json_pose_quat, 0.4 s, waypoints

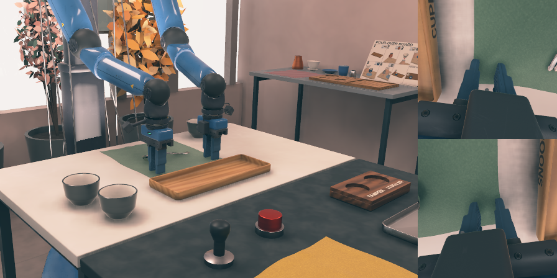R 570 -110 858, 0 0 -100, 100 0 0, 24. L 567 101 857, 0 0 -100, -100 0 0, 24. Base. Camera 1643 -837 1316, -73 63 -27, 65 76 2
{"right": {"position": [0.570, -0.110, 0.858], "rotation": [0.000, -0.708, -0.706, 0.002], "gripper": 0.024}, "left": {"position": [0.567, 0.101, 0.857], "rotation": [0.002, 0.708, -0.707, -0.001], "gripper": 0.024}, "base": [0.000, 0.000, 0.000]}

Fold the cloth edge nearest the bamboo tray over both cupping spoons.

{"right": {"position": [0.570, -0.110, 0.851], "rotation": [-0.001, -0.713, -0.701, 0.000]}, "left": {"position": [0.567, 0.102, 0.849], "rotation": [0.001, 0.706, -0.709, 0.000]}}
